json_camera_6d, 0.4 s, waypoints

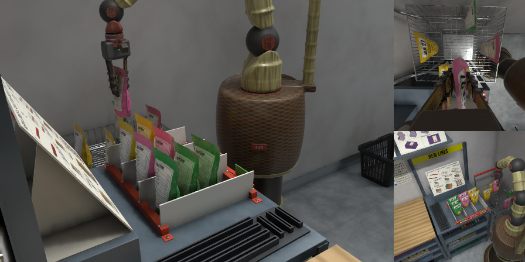R -283 -155 1373, 3 91 40, 82 -25 52, 28. Base. Camera 600, -3 -92 -40
{"arm": {"position": [-0.283, -0.155, 1.373], "rotation": [-0.576, -0.316, 0.754, 0.817, -0.254, 0.518], "gripper": 0.028}, "base": [0.000, 0.000, 0.000]}

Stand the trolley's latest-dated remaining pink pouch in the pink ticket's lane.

{"arm": {"position": [-0.180, -0.151, 1.254], "rotation": [-0.575, -0.305, 0.759, 0.817, -0.260, 0.515], "gripper": 0.027}, "base": [0.000, 0.000, 0.000]}
